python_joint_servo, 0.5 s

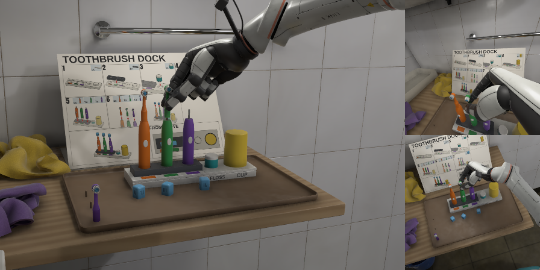R joints 6 -1 104 34 42 -14, 680 99 988, 18 63 -75, 96 -27 0, 0, tips 22 52 177, 23 77 179, 9 63 93, -14 58 83, -31 58 75. Torso joints 288. Camera -197 671 1190, 77 -58 -26, -60 -80 3
arm.servo_j([0.099, -0.010, 1.821, 0.586, 0.733, -0.245])
arm.gripper.move(0.000)
arm.move_thumb(0.022, 0.052, 0.177)
arm.move_index(0.023, 0.077, 0.179)
arm.move_middle(0.009, 0.063, 0.093)
arm.move_ring(-0.014, 0.058, 0.083)
arm.move_little(-0.031, 0.058, 0.075)
torso.move(0.288)

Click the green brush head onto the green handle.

arm.servo_j([0.134, 0.044, 1.789, 0.664, 0.834, -0.445])
arm.move_thumb(0.022, 0.068, 0.172)
arm.move_index(0.026, 0.062, 0.173)
arm.move_middle(0.009, 0.064, 0.089)
arm.move_ring(-0.015, 0.061, 0.080)
arm.move_little(-0.031, 0.059, 0.073)
